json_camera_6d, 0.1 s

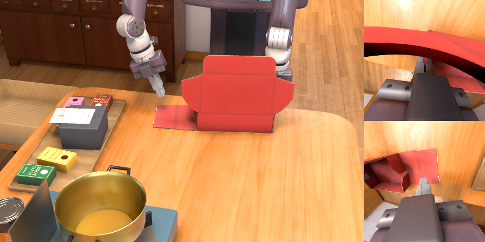R -65 -89 1388, 35 79 50, -93 25 26, 0. L 271 -45 1388, 0 83 55, -100 -4 6, 8. Base. Camera 789, -1 -83 -56
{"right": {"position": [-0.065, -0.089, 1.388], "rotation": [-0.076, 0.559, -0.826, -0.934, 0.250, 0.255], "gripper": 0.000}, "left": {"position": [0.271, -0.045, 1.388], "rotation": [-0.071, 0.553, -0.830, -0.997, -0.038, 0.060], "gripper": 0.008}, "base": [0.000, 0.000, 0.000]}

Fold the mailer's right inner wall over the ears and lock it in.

{"right": {"position": [-0.099, -0.061, 1.411], "rotation": [-0.076, 0.555, -0.828, -0.867, 0.373, 0.330], "gripper": 0.000}, "left": {"position": [0.271, -0.044, 1.389], "rotation": [-0.071, 0.553, -0.830, -0.997, -0.038, 0.060], "gripper": 0.000}, "base": [0.000, 0.000, 0.000]}
